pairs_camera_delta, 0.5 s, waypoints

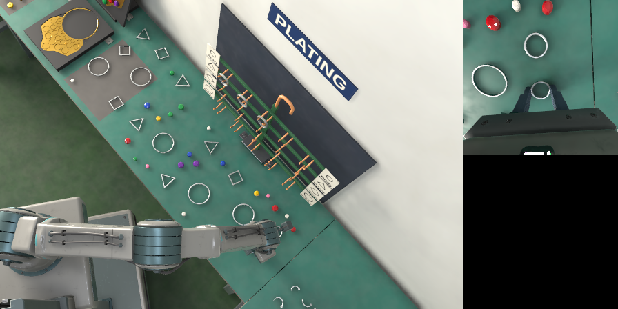R 65 277 1470, -9 30 95, 53 82 -21, 38. Base. Camera 1485, 9 -30 -95

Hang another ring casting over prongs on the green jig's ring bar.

position x=+6 y=-100 z=-65 rotation rx=+12.1 ry=+27.2 rz=-6.2 grip=-11 | base forward=+0 left=+0 turn_left=+0.0
